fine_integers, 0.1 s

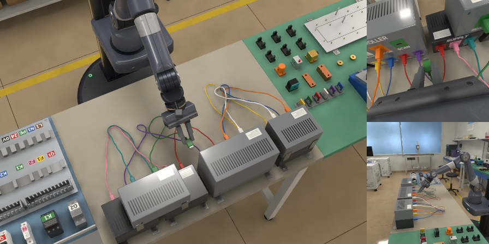R 669 -37 100, 64 1 -77, 4 -100 2, 20. Base. Camera 1267 -398 1503, -42 24 -88, 46 89 2
66933,-3709,9995,29538,625,10634,1977,0,0,0

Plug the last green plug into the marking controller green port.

68219,441,11620,29457,17,10529,3,-10,-2,-1
